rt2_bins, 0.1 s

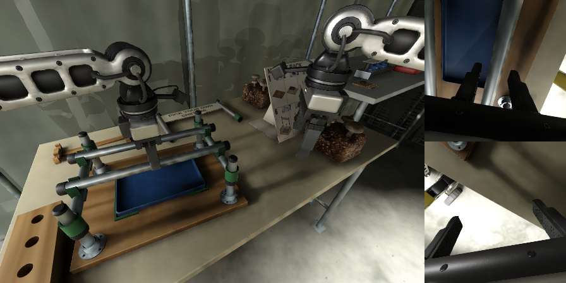R 397 -292 211, 2 4 -100, 86 -51 0, 105. L 459 42 163, 0 -1 -100, -99 -15 0, 40. Base. Camera 125 -20 445, 78 -18 -60, -23 -97 0

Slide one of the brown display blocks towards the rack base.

0 138 110 128 132 125 115 0 128 128 137 128 128 128 162 128 128 128
